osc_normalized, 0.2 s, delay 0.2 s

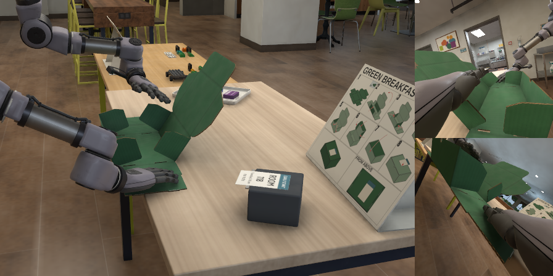R 310 -249 755, 27 19 -95, 76 56 33, 31, tips 56 104 74, 30 144 95, 5 154 101, -20 145 97, -44 122 85. L 361 132 874, -22 -56 -80, -46 78 -42, 29, tips 55 -104 74, 30 -144 97, 5 -154 101, -20 -145 98, -44 -122 85. Base. Camera 157 -1343 1345, 26 90 -35, 96 -28 1

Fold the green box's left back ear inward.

[0.000, 0.000, 0.000, 0.000, 0.000, 0.000, 0.69, 0.000, 0.000, 0.000, -0.001, -0.004, 0.006, 0.000, 0.000, 0.000, 0.000, 0.000, 0.000, 0.000, 0.000, 0.000, -0.057, -0.008, -0.033, 0.000, 0.000, 0.000, 0.38, 0.000, 0.000, 0.000, 0.000, 0.000, 0.000, 0.000, 0.000, 0.000, 0.000, 0.000, 0.000, 0.000, 0.000, 0.000, 0.000, 0.000, 0.000]
